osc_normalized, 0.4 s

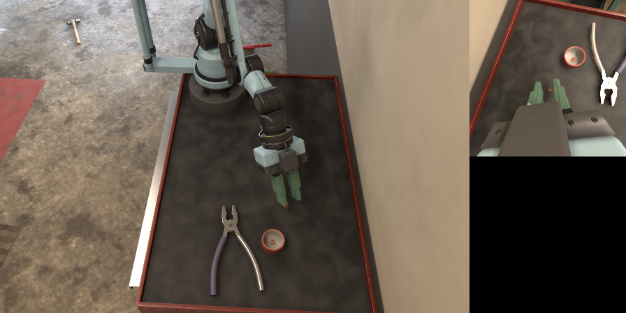R 357 183 51, 50 26 -82, 46 -89 0, 24. Camera 776 86 747, -60 -3 -80, -5 100 0

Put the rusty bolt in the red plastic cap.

[0.009, 0.006, -0.112, 0.000, 0.000, 0.000, 0.49]
